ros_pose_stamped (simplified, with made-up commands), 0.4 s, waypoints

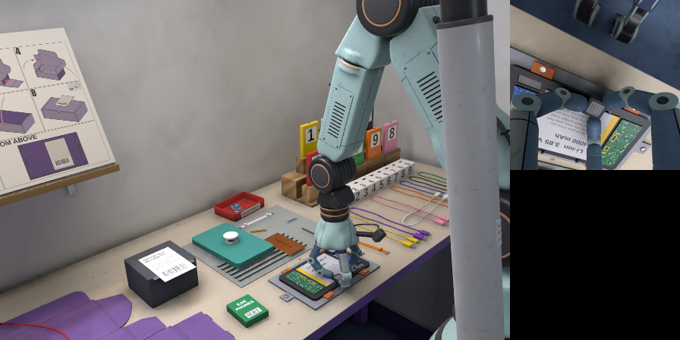R 275 0 815, -10 1 -100, 11 99 0, 23, tips 0 -19 131, 18 9 133, -18 9 132. Base. Camera -254 700 1426, 69 -62 -37, -68 -73 -5
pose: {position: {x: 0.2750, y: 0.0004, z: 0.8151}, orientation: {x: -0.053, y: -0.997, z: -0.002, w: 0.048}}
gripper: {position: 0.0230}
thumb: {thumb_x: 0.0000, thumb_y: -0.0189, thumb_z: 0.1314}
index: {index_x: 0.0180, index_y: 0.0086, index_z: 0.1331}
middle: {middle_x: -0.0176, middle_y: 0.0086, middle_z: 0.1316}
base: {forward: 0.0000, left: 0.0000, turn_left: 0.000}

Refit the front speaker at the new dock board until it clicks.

pose: {position: {x: 0.2749, y: -0.0031, z: 0.8251}, orientation: {x: -0.053, y: -0.997, z: -0.002, w: 0.049}}
gripper: {position: 0.0080}
thumb: {thumb_x: 0.0000, thumb_y: -0.0189, thumb_z: 0.1306}
index: {index_x: 0.0111, index_y: 0.0067, index_z: 0.1290}
middle: {middle_x: -0.0129, middle_y: 0.0073, middle_z: 0.1290}
